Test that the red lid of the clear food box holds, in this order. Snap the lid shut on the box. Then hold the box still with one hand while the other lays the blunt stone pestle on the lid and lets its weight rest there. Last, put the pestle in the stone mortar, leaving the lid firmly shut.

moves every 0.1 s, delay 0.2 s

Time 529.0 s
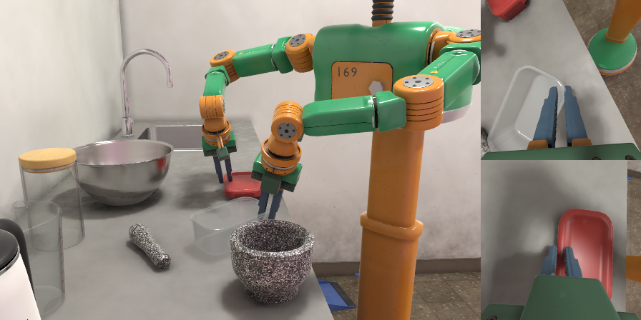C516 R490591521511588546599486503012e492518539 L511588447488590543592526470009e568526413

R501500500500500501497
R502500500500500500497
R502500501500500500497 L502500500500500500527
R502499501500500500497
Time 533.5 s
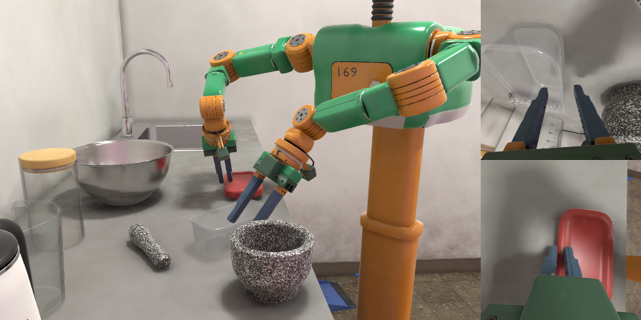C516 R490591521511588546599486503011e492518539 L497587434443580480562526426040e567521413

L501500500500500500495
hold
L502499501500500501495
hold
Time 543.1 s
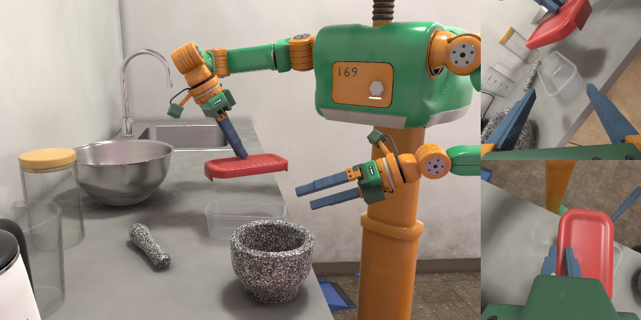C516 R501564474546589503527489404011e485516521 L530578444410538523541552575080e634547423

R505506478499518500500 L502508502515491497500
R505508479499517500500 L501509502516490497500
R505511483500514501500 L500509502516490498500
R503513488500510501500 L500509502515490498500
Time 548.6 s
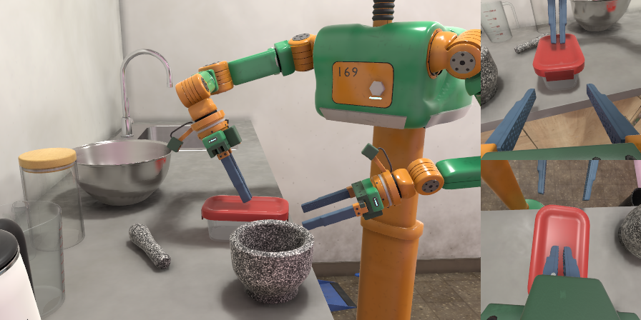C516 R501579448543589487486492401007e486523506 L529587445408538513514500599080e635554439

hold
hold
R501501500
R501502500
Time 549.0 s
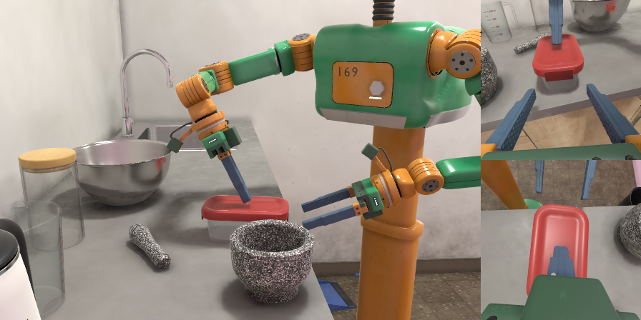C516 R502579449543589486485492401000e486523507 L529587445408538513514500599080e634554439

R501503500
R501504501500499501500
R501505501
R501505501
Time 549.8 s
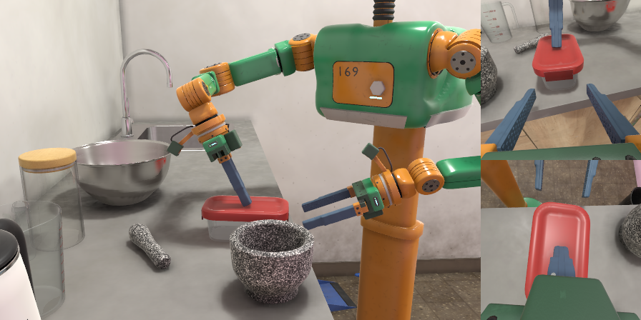C516 R502581448543589486486491401000e486524506 L530586445408538513514500599080e634554439

R499501499500500500500
R500501500501500500500
hold
hold
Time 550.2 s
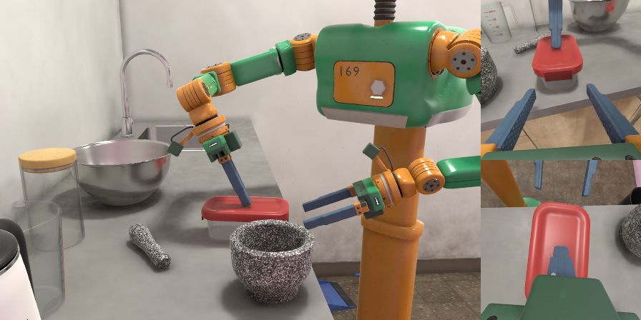C516 R501581448543589486486491401000e486524506 L530587445408538513514500599080e634554439

hold
hold
R501500501500500500540
R501496501500501501540 L499502501
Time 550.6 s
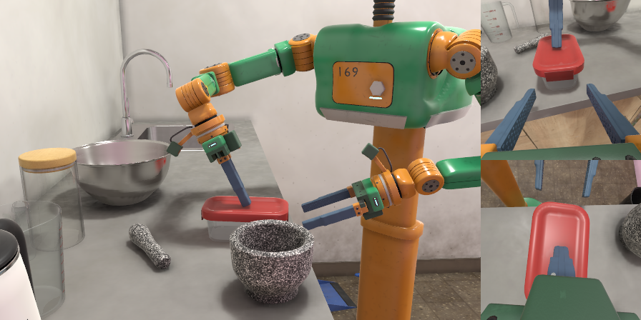C516 R501581448543589486486491401000e486524506 L529587445408538513514500599080e634554439

R500490501501501501539 L498503501
R496481500500503501500 L495505501
R492475497499506502500 L493508501
R485476495499510505500 L492509501
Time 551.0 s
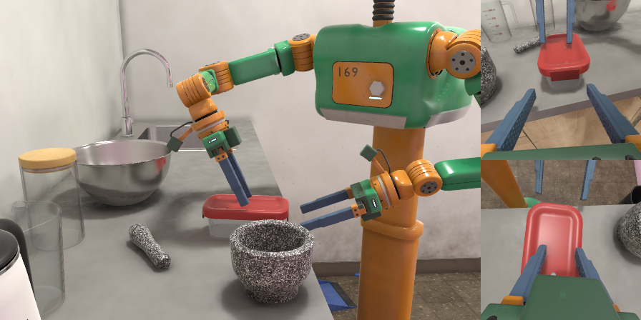C516 R500577448542590485484492402045e486522507 L528588445408538513514500599080e633555439

R479481493499513506500 L492510501
R476486492499515506500 L492509501
R476491491499516507500 L493508501
R475495491499516507500 L495506501
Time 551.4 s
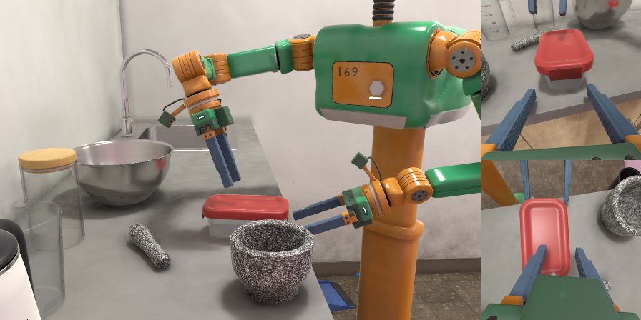C516 R492568445531592478467488406045e485518508 L524592445408537513514500599080e629557439

R475498492498516507500 L497505501
R475501492498516508500
R475504492499516508500
R475508492499516508500
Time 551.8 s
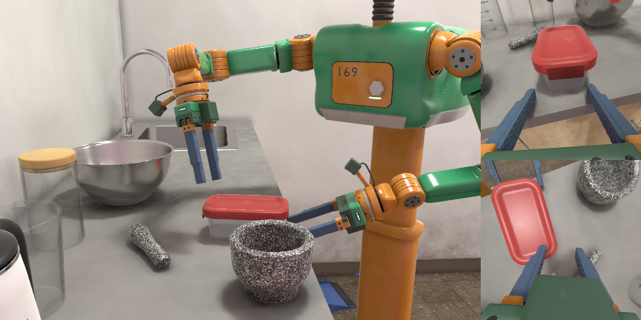C516 R480567442515594471447482417045e484516508 L522594446408538513514500599080e626558439

R475511492498516508500
R475515492498517507500
R475517493499516507500 L501500500
R476520493499515507500
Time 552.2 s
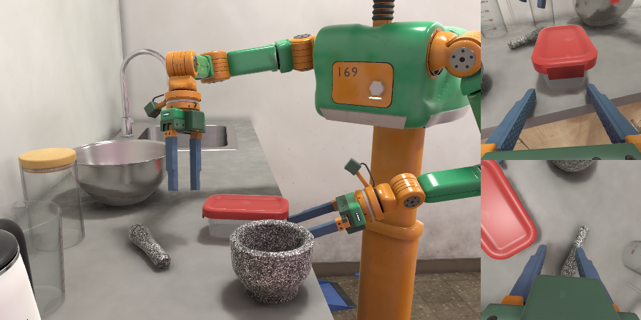C516 R469572439497595468431475432045e485517507 L522594446408538513514500599080e626558439

R479521494499514507500
R485517496499510506500
R491512498499506504500
R496506499499503502500
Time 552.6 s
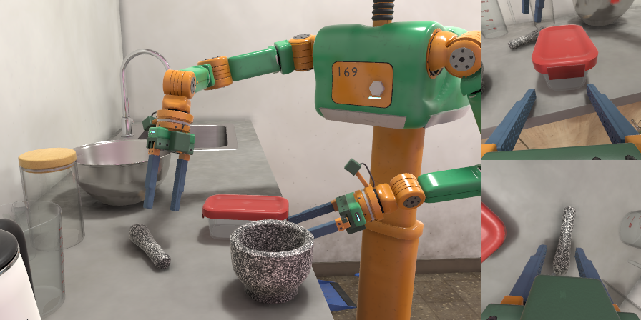C516 R459580436483593469421468447045e486521503 L522594445408538513514500599080e626558439

hold
hold
R500504499 L499501503
R499510497500501500500 L497502506500499501500
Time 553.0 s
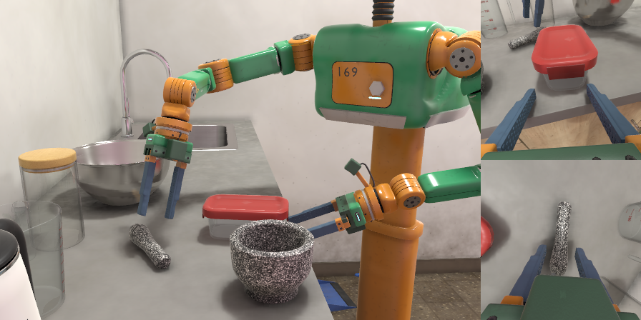C516 R458582436480593469421466449045e486522503 L522594446408538513514500599080e626558439

R497516494 L496502507
R496520492500501501500 L496502507
R496521492 L497501504
R497519493 L496500502
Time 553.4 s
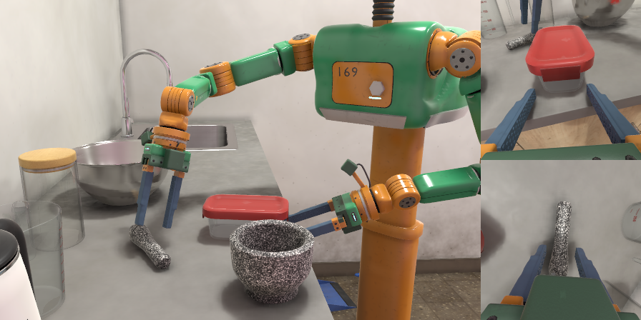C516 R456588434480593469420466450045e488524498 L520595448408537512513500599080e625560442

R499513495 L494500501
R500508497 L491500502
R500504499 L489500502
L488500502
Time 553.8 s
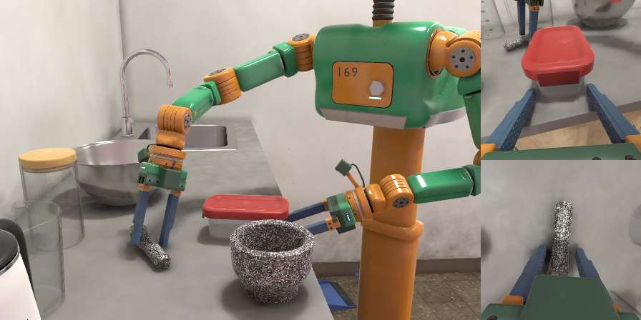C516 R455595431479593469420466450045e490527493 L517595449408537512513500599080e622561444

L488500502
L490500502
L493499501
L496499501
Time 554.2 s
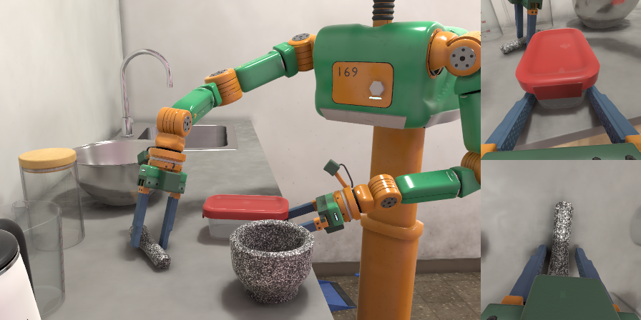C516 R455595431479593469420466451045e491527493 L511595450408537512513500599080e617562445

L498500501
hold
hold
R501500500500500500460 L501499500500500500494
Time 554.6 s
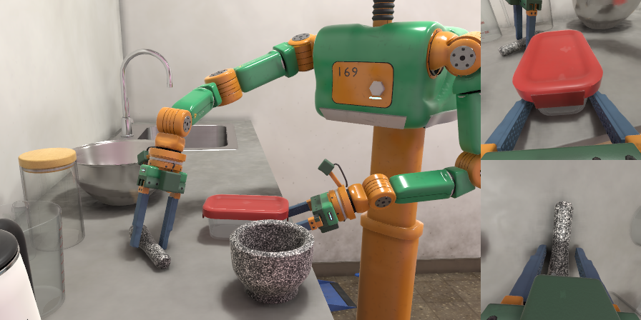C516 R455595431479593469420466451045e491527493 L510595450408537512513500599080e615563446

R501500500500500500460
R501499500500500500463
L501500500500500500495
hold
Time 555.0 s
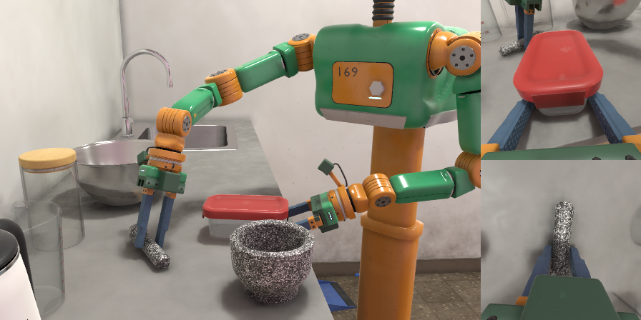C516 R455595431480593469420466451028e491527493 L510595450408537512513500599076e615563446

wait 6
R502498501
hold
hold
R502493500
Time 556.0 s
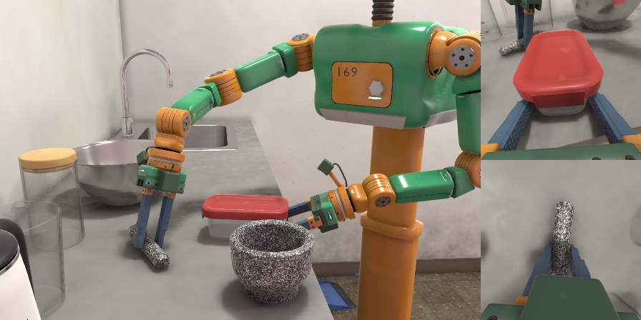C516 R454595431480593469420466451027e491527493 L510595450408537512513500599076e615563446

R503487501
R505479502500499500500
R509471504501497499500
R517464507502495498500
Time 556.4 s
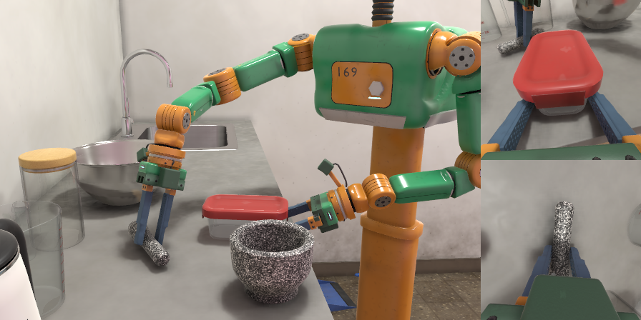C516 R455592431480593469420466450027e489525495 L510595450408537512513500599076e615563446

R526462511503492497500
R535464514505490495500
R541467516506488493500
R545472518507486493500
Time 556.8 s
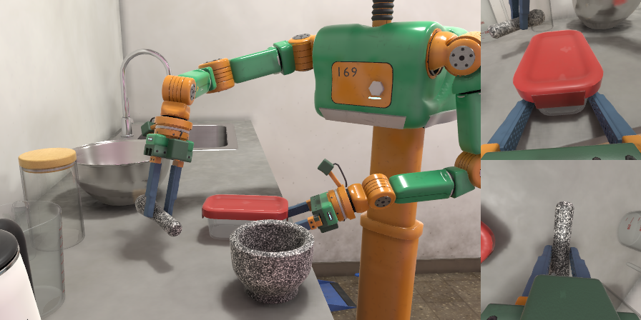C516 R463577434485595471424470443027e486519501 L510595450408537512513500599076e615563445

R548476519507485493500e497486507
R550484520507485492500
R550492521507484491500
R548501520507485492500
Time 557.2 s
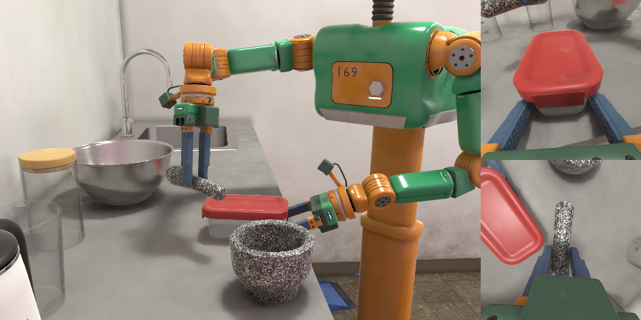C516 R482565441500598478434483426027e484514505 L510595450408537512513500599076e615563446

R543509518507487493500
R532516513505490494500
R521519509503494496500
R511516504501497498500
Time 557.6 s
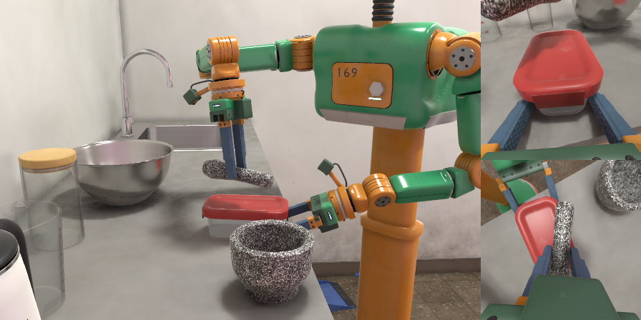C516 R500567448513598488450496414027e485516505 L510595450408537512513500599076e615563446

R504510502
R501504501
R501500500
hold
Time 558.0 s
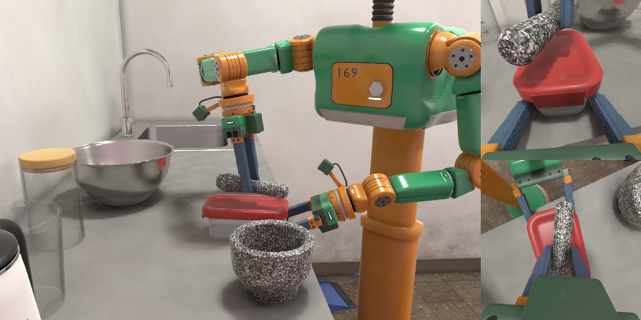C516 R504574450517598490453499412027e485518506 L510595450408537512513500599076e615563446

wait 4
R501500500
hold
hold
hold
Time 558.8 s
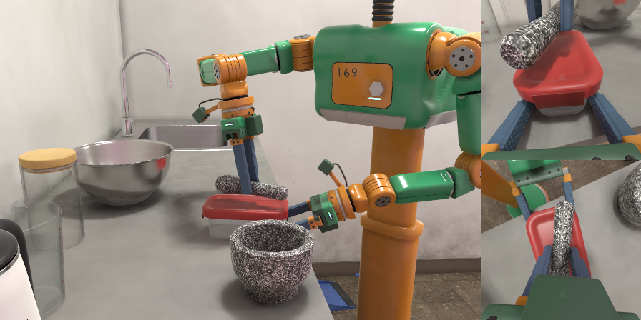C516 R503574450517598490453499412027e485518505 L510595450408537512513500599076e615563446

hold
R502500501
R502501500
R502503500501501500500
R502504500
R502504500
R502504500
